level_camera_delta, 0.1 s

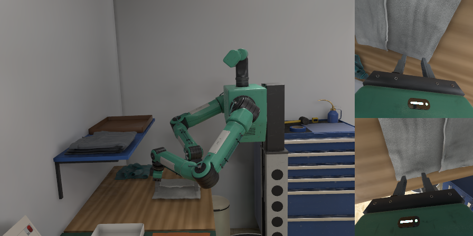R 71 697 1700, 1 99 15, 6 -15 99, 42. L -148 695 1721, -12 97 23, -6 22 -97, 42. Base. Camera 753, -1 18 98, 100 5 0

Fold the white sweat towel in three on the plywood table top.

R498508479490500501500 L497511481484500501500 B500500500
